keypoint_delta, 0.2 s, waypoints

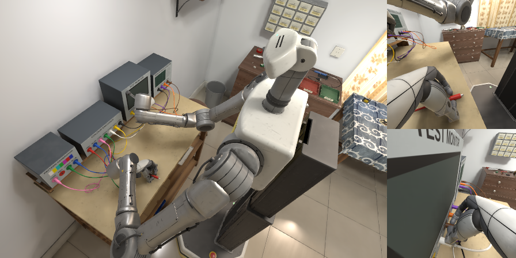R -202 865 871, -42 88 20, 51 5 86, 0, tips 18 43 123, 19 64 123, 7 48 68, -11 46 61. L -81 987 489, 46 87 -19, -35 -2 -94, 6, tips 17 -35 123, 18 -67 124, 7 -47 80, -11 -43 71. Base. Camera 1744, 10 76 64, 99 -13 0

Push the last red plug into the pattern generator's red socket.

R498500502500500500500500500t505536475i509463471m500500501r500500500 L500500500498500496501500505t500500500i500500500m500500499r500500499 B500500500
